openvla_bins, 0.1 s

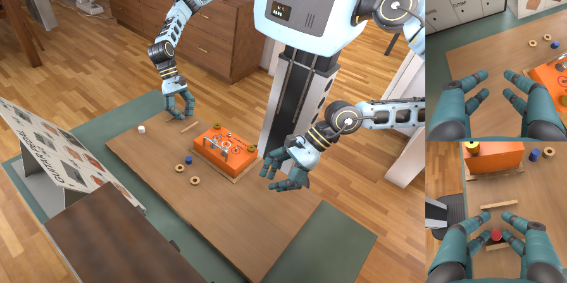R -103 -98 963, 31 91 27, -80 40 -46, 17, tips 18 -16 131, 19 16 131, -19 17 131, -19 -17 131. L 152 98 684, -63 69 35, -38 -67 64, 24, tips 19 20 131, 19 -21 131, -19 -20 131, -19 20 131. Base. Camera 665, 5 -71 -71

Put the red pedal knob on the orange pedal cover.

128 125 125 128 128 128 38 128 128 128 128 128 128 128 128 128 128 128 128 128 128 128 128 128 128 55 128 128 128 128 128 128 128 128 128 128 128 128 128 128 128
